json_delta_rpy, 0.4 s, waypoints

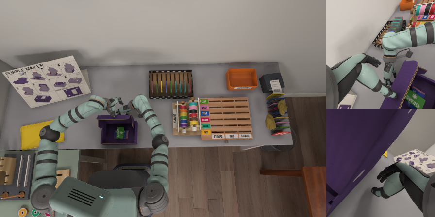R 520 -13 852, -20 23 -95, -3 97 24, 25, tips 12 20 104, 17 58 105, 4 59 105. L 505 -19 1044, -32 -7 -95, -88 39 27, 81, tips 13 7 104, 18 -86 105, 4 -86 105. Base. Camera 177 -280 2206, 27 0 -96, -2 -100 -1

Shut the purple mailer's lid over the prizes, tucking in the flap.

{"right": {"position": {"x": -5.7, "y": -1.6, "z": 0.8}, "rotation": {"roll": 0.0, "pitch": 0.0, "yaw": 0.5}, "thumb": {"thumb_x": 0.0, "thumb_y": 0.4, "thumb_z": 0.0}, "index": {"index_x": -0.1, "index_y": -0.8, "index_z": -0.1}, "middle": {"middle_x": 0.0, "middle_y": -0.6, "middle_z": 0.0}}, "left": {"position": {"x": -64.0, "y": -4.8, "z": -26.6}, "rotation": {"roll": 3.0, "pitch": -6.3, "yaw": -5.3}, "thumb": {"thumb_x": 0.0, "thumb_y": -1.0, "thumb_z": 0.0}, "index": {"index_x": 0.1, "index_y": -0.5, "index_z": 0.1}, "middle": {"middle_x": -0.1, "middle_y": -0.8, "middle_z": 0.2}}, "base": {"forward": -0.7, "left": 0.0, "turn_left": 0.0}}
